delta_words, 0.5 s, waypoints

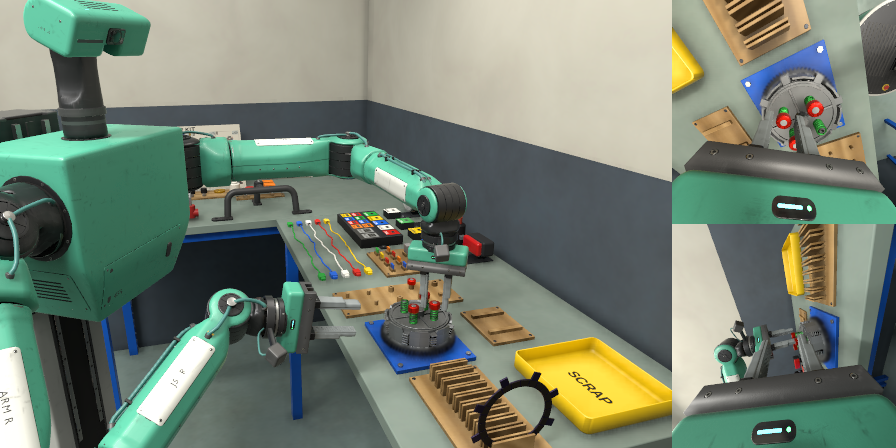R 23 438 775, 95 16 26, -16 99 -5, 40. L 197 482 914, 0 100 0, -95 0 32, 31. Base. Camera 585, 0 33 95, 100 0 0

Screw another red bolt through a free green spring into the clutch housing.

R right 0 tipaway 0 L right 0 ccw 61 B500500500
